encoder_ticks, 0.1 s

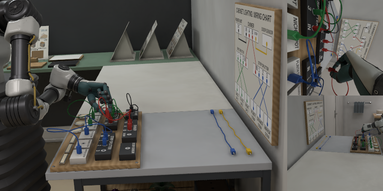R joints -39 11 134 -57 -103 25, 85 -421 947, -61 -57 -54, 67 -74 3, 2, tips 17 34 124, 16 57 125, 7 45 63, -10 43 56, -22 42 51. Torso joints 397. Base. Camera -1225 -957 1363, 93 28 -25, 27 -96 -6
1601,2173,3567,1397,874,2337,2,17,34,124,16,57,125,7,45,63,-10,43,56,-22,42,51,397,0,0,2048

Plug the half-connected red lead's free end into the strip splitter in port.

1595,2140,3494,1391,927,2378,0,18,47,120,18,45,121,7,44,63,-11,42,56,-21,41,52,397,0,0,2048
